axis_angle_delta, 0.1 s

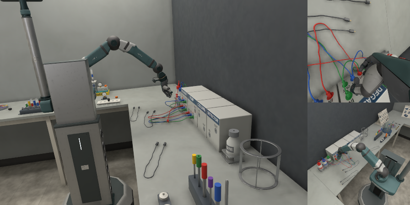R 83 -660 143, -54 -49 -68, 78 1 -63, 12, tips 17 28 107, 18 66 108, 6 44 74. Base. Camera -1425 -339 588, 95 -11 -30, -14 -99 -8

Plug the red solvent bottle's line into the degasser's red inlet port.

position: -0.9 0.4 -0.6; rotation: -0.07 -0.32 -0.94 6.4; gripper: 1.5; thumb: 0.0 -0.2 0.0; index: 0.0 0.2 0.0; middle: 0.0 0.0 0.0
base: 0.0 0.0 0.0
